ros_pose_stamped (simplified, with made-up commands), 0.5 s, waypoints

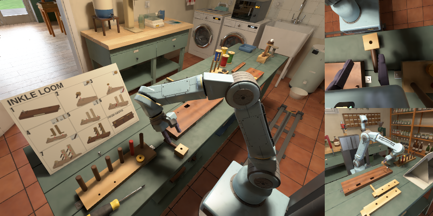R 400 231 71, -62 -7 -78, -11 99 0, 62. Camera 140 576 601, 51 -57 -65, -72 -70 5
pose: {position: {x: 0.3995, y: 0.2311, z: 0.0706}, orientation: {x: 0.051, y: -0.943, z: 0.019, w: 0.329}}
gripper: {position: 0.0620}

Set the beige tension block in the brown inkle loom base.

pose: {position: {x: 0.3881, y: 0.2340, z: 0.0713}, orientation: {x: 0.060, y: -0.943, z: 0.018, w: 0.326}}
